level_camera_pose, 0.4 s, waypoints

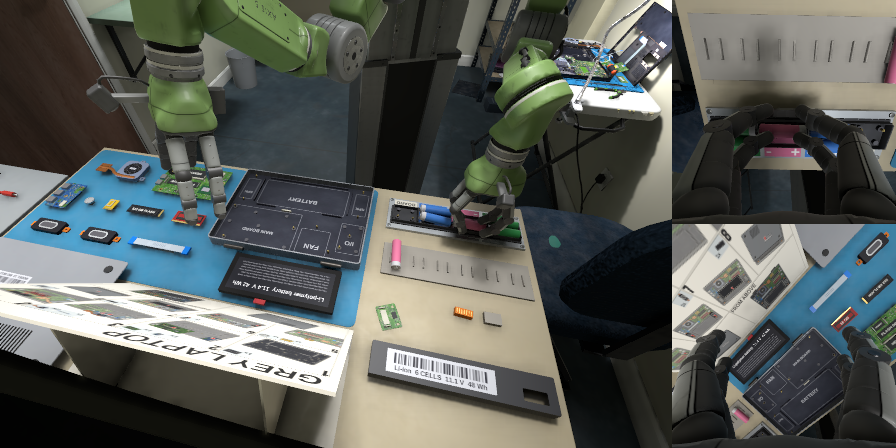R -210 310 337, -17 96 -21, -55 9 83, 126, tips 18 -74 147, 18 74 147, -18 74 147, -18 -74 147. L 275 468 398, -1 100 -9, -98 1 22, 23, tips 18 20 147, 18 -20 146, -18 -20 146, -18 19 146. Base. Camera 1337, 0 76 64, 100 -1 0
R448577334483596479445509583126t500500500i500500500m500500500r500500500 L569617350499600491402501522023t500500500i500500500m500500500r500500500 B500500500

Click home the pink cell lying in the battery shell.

L569620350498600491402500521024r500501501
